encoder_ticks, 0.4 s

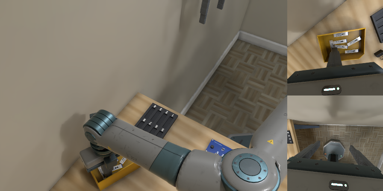R joints 115 11 -97 99 -66 84 -95, 521 45 232, 0 0 -100, 0 -100 0, 128. L joints 14 93 -25 85 91 -78 -23, 429 755 27, 1 5 -100, -29 -95 -5, 0. Torso joints 717. Camera 129 930 811, 42 -49 -77, -76 -65 0
3362,2174,940,3172,1302,3008,966,128,2208,3106,1763,3013,3082,1159,1785,0,717

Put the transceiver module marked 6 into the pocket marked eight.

3362,2175,940,3174,1302,3007,966,128,2215,3092,1776,2958,3104,1127,1730,19,717
